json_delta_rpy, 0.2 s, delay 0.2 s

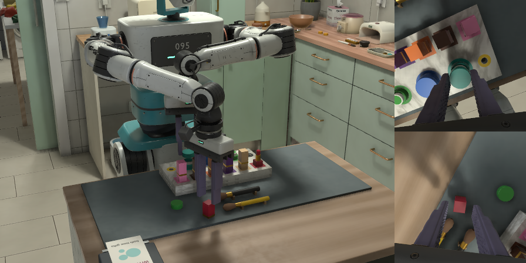R 603 -107 69, 0 0 -100, -94 -34 0, 43. L 372 -71 91, 1 0 -100, -27 -96 0, 37. Base. Camera 1631 -549 698, -86 35 -38, 38 93 -1

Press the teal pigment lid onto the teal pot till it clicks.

{"right": {"position": {"x": 0.1, "y": 0.3, "z": -0.7}}, "left": {"position": {"x": -0.1, "y": 0.5, "z": -1.3}, "grip": 0.17}}
